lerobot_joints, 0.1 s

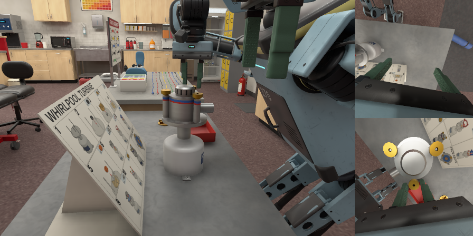R joints 131 3 -75 100 103 -103 -160, 378 62 253, -1 1 -100, 99 -17 -1, 32. L joints 60 121 1 122 131 -100 28, 295 417 348, 0 0 -100, 0 100 0, 110. Torso joints 347. Base. Camera 398 741 375, 3 -95 -32, -100 -4 1
{"right_j1.pos": 131.4, "right_j2.pos": 2.5, "right_j3.pos": -75.1, "right_j4.pos": 99.6, "right_j5.pos": 103.2, "right_j6.pos": -102.6, "right_j7.pos": -160.1, "right_grip.pos": 29, "left_j1.pos": 59.6, "left_j2.pos": 120.7, "left_j3.pos": 0.9, "left_j4.pos": 122.0, "left_j5.pos": 130.5, "left_j6.pos": -100.1, "left_j7.pos": 28.1, "left_grip.pos": 100, "t1.pos": 347.1, "forward.pos": 0.0, "left.pos": 0.0, "turn_left.pos": 0.0}

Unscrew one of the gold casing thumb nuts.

{"right_j1.pos": 136.7, "right_j2.pos": 3.3, "right_j3.pos": -79.0, "right_j4.pos": 98.6, "right_j5.pos": 107.8, "right_j6.pos": -98.6, "right_j7.pos": -137.8, "right_grip.pos": 34, "left_j1.pos": 59.5, "left_j2.pos": 120.7, "left_j3.pos": 0.8, "left_j4.pos": 122.1, "left_j5.pos": 130.4, "left_j6.pos": -100.0, "left_j7.pos": 28.1, "left_grip.pos": 100, "t1.pos": 348.0, "forward.pos": 0.1, "left.pos": 0.0, "turn_left.pos": 0.0}
